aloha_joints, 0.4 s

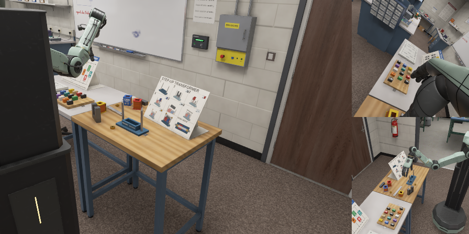R joints 59 59 76 33 -110 -40, 537 -525 1273, 0 0 -100, 100 0 0, 115, tips 19 -13 148, 27 125 149, 5 126 150, -16 126 145. Torso joints 751. Base. Camera -891 120 1569, 65 -65 -40, -68 -73 7
[1.022, 1.033, 1.320, 0.578, -1.918, -0.699, 1.00, 0.019, -0.013, 0.148, 0.027, 0.125, 0.149, 0.005, 0.126, 0.150, -0.016, 0.126, 0.145, 0.751, 0.000, 0.000, 0.000]

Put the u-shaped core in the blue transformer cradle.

[1.023, 1.032, 1.323, 0.579, -1.919, -0.699, 1.00, 0.019, -0.013, 0.148, 0.027, 0.125, 0.149, 0.005, 0.126, 0.150, -0.016, 0.126, 0.145, 0.751, 0.011, 0.000, -0.015]
